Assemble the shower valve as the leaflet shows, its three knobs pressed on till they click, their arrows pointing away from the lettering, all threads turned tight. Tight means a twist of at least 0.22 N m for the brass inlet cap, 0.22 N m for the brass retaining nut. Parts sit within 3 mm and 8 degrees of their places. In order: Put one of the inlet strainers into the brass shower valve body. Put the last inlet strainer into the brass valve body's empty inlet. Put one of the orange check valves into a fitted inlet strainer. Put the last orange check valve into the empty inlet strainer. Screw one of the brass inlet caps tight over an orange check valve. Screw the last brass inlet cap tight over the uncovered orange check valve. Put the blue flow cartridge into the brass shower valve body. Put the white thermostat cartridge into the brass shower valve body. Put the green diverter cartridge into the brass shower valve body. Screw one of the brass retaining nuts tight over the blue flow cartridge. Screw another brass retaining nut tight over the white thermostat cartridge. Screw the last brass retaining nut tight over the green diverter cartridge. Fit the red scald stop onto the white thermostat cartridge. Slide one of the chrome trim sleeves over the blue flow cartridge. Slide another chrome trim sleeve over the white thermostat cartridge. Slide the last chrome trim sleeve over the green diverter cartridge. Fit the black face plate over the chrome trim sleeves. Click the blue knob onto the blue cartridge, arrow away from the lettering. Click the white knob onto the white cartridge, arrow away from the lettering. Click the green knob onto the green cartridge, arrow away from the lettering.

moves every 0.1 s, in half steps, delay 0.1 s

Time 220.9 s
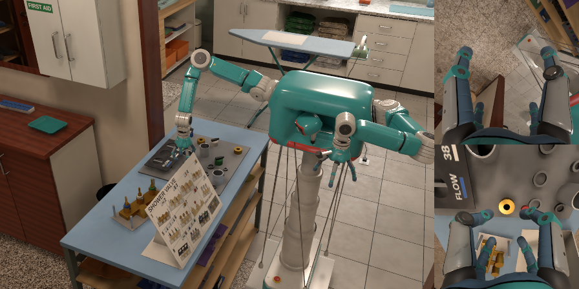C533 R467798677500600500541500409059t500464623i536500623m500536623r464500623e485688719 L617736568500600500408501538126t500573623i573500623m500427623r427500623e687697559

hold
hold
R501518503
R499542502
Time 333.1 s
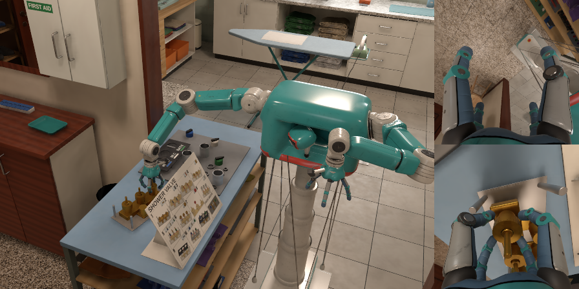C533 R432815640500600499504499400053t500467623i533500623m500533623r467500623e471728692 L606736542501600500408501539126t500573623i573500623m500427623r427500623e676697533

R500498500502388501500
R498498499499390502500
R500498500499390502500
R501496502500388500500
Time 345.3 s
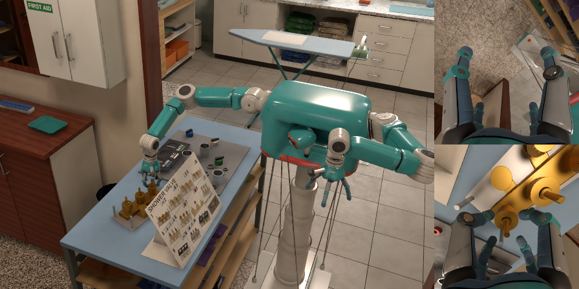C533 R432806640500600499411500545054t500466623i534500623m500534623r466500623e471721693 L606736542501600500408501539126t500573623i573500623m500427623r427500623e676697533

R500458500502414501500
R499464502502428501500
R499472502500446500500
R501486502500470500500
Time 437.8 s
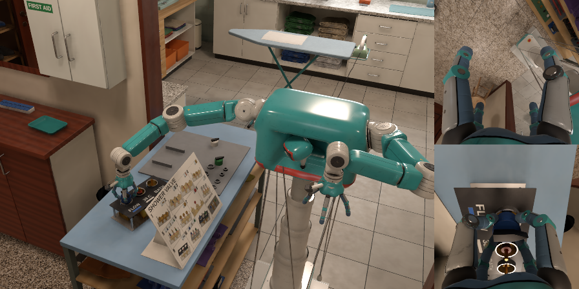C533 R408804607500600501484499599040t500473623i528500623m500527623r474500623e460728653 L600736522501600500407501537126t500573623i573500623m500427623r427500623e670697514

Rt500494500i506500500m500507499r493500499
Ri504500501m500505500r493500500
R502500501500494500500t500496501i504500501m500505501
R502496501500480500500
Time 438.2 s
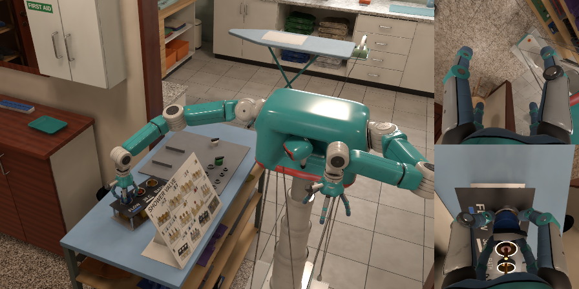C533 R408803607500600501484499599053t500467623i533500623m500533623r467500623e460728653 L600736522501600500407501537126t500573623i573500623m500427623r427500623e670697514

R502492501501460498500
R501488503501440498500
R502488501498424499500
R501486503498416499500
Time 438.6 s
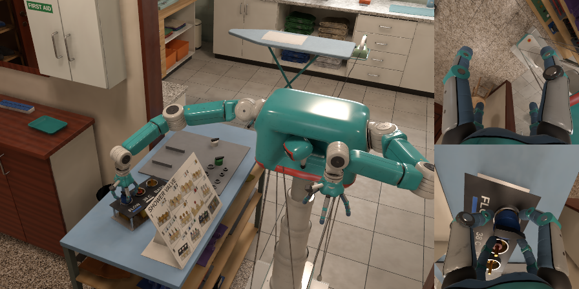C533 R408801607500600501444499583057t500465623i535500623m500535623r465500623e460727654 L600736522501600500407501537126t500573623i573500623m500427623r427500623e670697514

R501486503500412500500
R499484502500412500500
R500484500501412498500
R502486501501414498500e498488499
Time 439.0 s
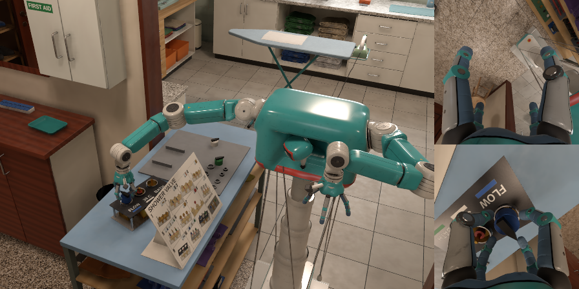C533 R408799607500600500405500531058t500465623i535500623m500536624r465500623e460726655 L600736522501600500407501537126t500573623i573500623m500427623r427500623e670697514

R502486501500412500500
R499484502500412500500
R499484502500412500500
R499484502500412500500
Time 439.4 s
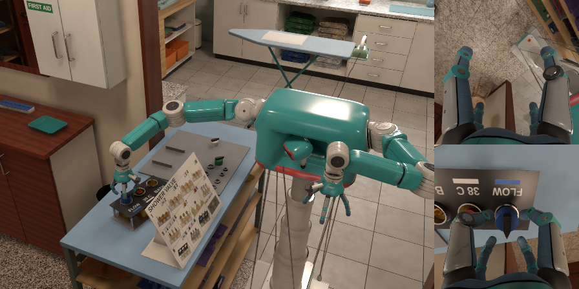C533 R408796607500600500406500467058t500465623i535500623m500536624r465500623e460723655 L600736522501600500407501537126t500573623i573500623m500427623r427500623e670697514

R501486503500414500500
R502486501500416500500
R502488501500426500500
R499490502500444500500
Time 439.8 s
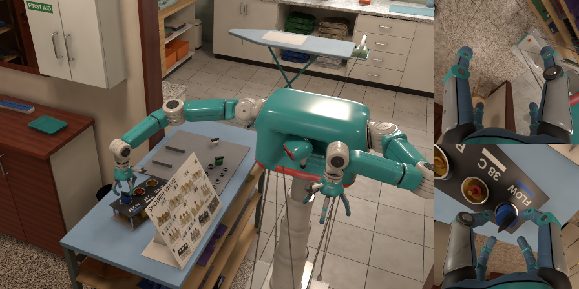C533 R409793607500600500442500419058t500465623i535500623m500536624r465500623e459722656 L600736522501600500407501537126t500573623i573500623m500427623r427500623e670697514

R499492502500464500500
R500494500500484500500
R502496501500496500500
hold
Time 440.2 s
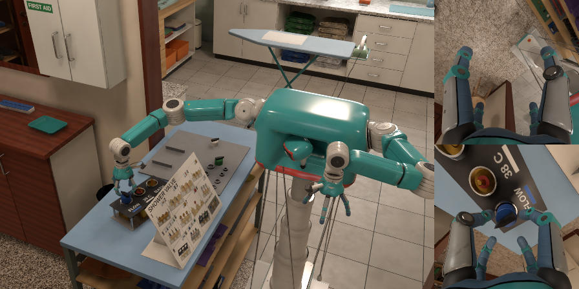C533 R408793607500600500456500410058t500465623i535500623m500536624r465500623e459722656 L600736522501600500407501537126t500573623i573500623m500427623r427500623e670697514

hold
B499500500
B494500500
B487500500
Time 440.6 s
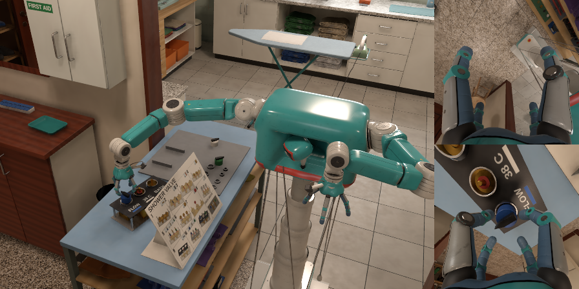C533 R409793608500600500456500410058t500465623i535500623m500536624r465500623e460722657 L601736522501600500407501537126t500573623i573500623m500427623r427500623e671697515

B480500500
B472500500
B465500500
B458500500
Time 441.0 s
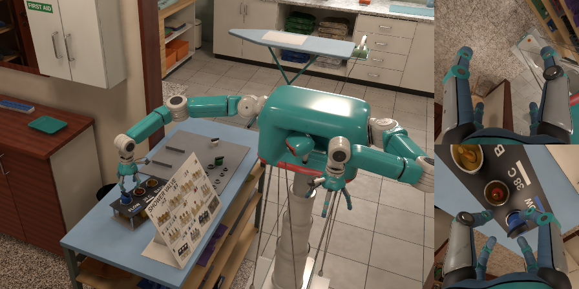C533 R413793619500600500456500410058t500465623i535500623m500536624r465500623e464722668 L605736533501600500407501537126t500573623i573500623m500427623r427500623e675697526

B451500500
B446500500
B441500501
B436500501
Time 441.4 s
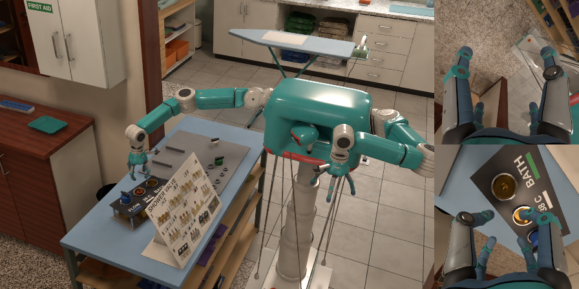C533 R422793641500600500456500410058t500465623i535500623m500536624r465500623e473722690 L614736555501600500407501537126t500573623i573500623m500427623r427500623e684697547

B433500501
B431500501
B429500501
B429500501
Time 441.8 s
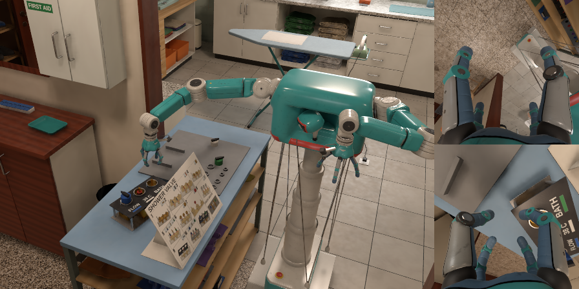C533 R433793668500600500456500410058t500465623i535500623m500536624r465500623e484722717 L625736583501600500407501537126t500573623i573500623m500427623r427500623e695697575

B429500501
B429500501
B431500501
B434500501
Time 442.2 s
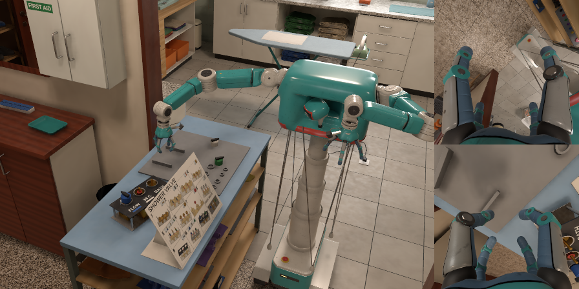C533 R445793697500600500456500410058t500465623i535500623m500536624r465500623e496722745 L636736611501600500407501537126t500573623i573500623m500427623r427500623e706697603

B438499501
B443499501
B448500500
B454500499
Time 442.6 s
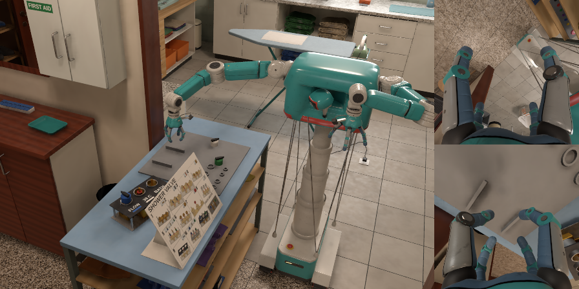C533 R453793717500600500456500410058t500465623i535500623m500536624r465500623e503722763 L645736632500600500407501537126t500573623i573500623m500427623r427500623e714697622

B460500499
B467500499
B475500499
B482500499
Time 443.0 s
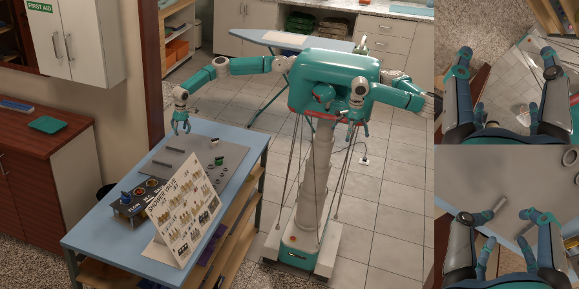C533 R460793733500600499456500410058t500465623i535500623m500536624r465500623e510722782 L652736648500600500407501537126t500573623i573500623m500427623r427500623e722697640

B490500499
hold
hold
hold
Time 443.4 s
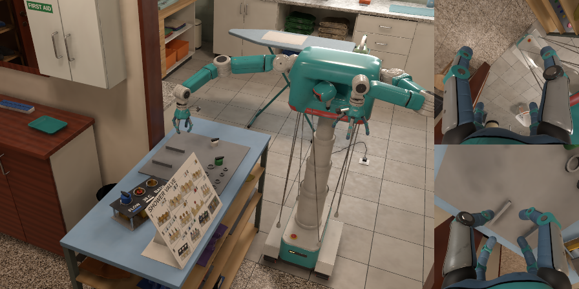C533 R460793735500600500456500410058t500465623i535500623m500536624r465500623e511722784 L653736650501600500407501537126t500573623i573500623m500427623r427500623e723697643

hold
hold
hold
hold
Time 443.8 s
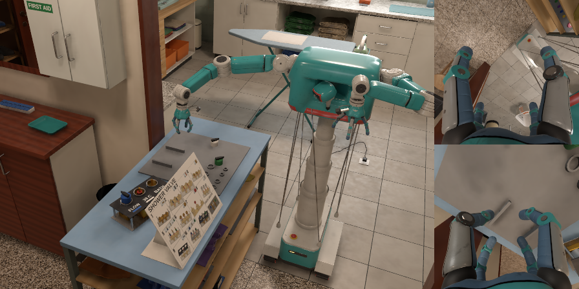C533 R460793735500600500456500410058t500465623i535500623m500536624r465500623e511722784 L653736650501600500407501537126t500573623i573500623m500427623r427500623e723697643

R520508511 B500500500
R543520523500498500500
R570532536500494500500
R591542544500494500500
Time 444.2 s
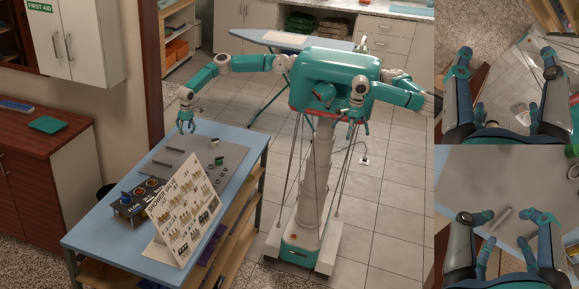C533 R469797739500600500458500409058t500465623i535500623m500536624r465500623e512719792 L653736650501600500407501537126t500573623i573500623m500427623r427500623e723697643

R604550549500494500500
R606552549500494500500
R604552549500494500500
R598548547498494499500
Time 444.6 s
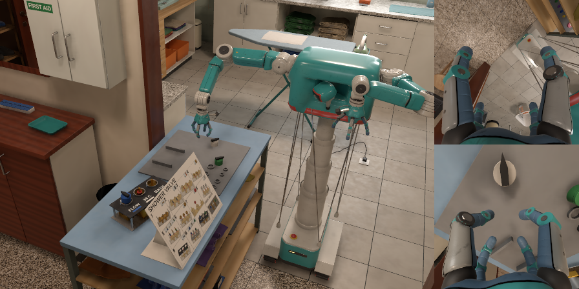C533 R492809750499600500462500408058t500465623i535500623m500536624r465500623e515711802 L653736650501600500407501537126t500573623i573500623m500427623r427500623e722697643

R578538538499494497500
R553524526
R525512513
hold
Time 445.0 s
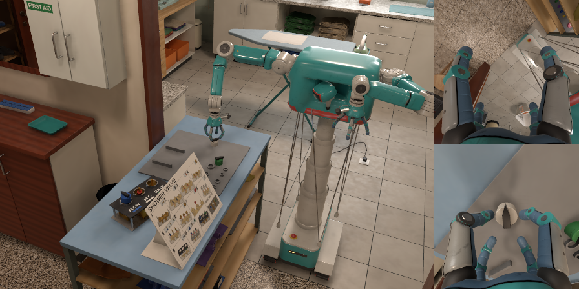C533 R504815756500600500464500407058t500465623i535500623m500536624r465500623e516709805 L653736650501600500407501537126t500573623i573500623m500427623r427500623e723697643

R502498501
hold
R499500502
R499520502
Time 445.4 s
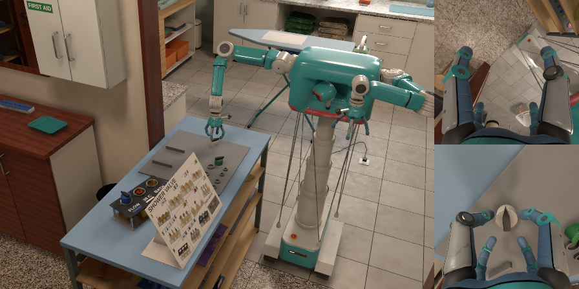C533 R504815756500600500464500407058t500465623i535500623m500536624r465500623e516709805 L653736650501600500407501537126t500573623i573500623m500427623r427500623e723697643

R502540501
R501544503501500503500
R499534502
R500518500
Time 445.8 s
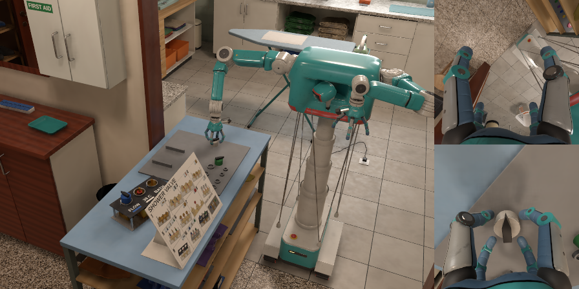C533 R504824756500600500464500407058t500465623i535500623m500536624r465500623e516719806 L652736650501600500407501537126t500573623i573500623m500427623r427500623e723697643

hold
hold
Rt500504500i496500500m500495499r504500500
Rt500505500i495500500m500494499
Rt500505500i495500500r504500500
